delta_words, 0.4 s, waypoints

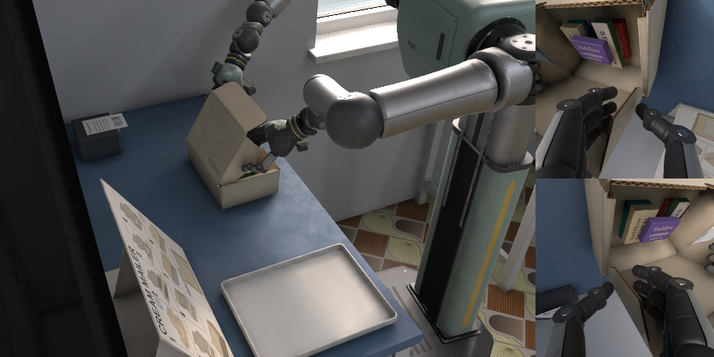R -139 891 1395, -38 64 -67, 64 -35 -69, 26, tips 0 -24 145, 23 19 147, 0 19 146, -23 19 146. L -40 888 1192, -76 64 11, 16 35 -92, 25, tips 0 24 145, 23 -19 146, 0 -19 147, -23 -21 147. Base. Camera 1820, 1 62 78, 100 -1 0

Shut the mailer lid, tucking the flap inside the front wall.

R right 34 up 3 away 21 close 3t500503500i500500500m500500500r500500500 L right 37 up 2 away 14 tipaway 0 close 3t500497500i500500501m500500500r500500499 B500500500
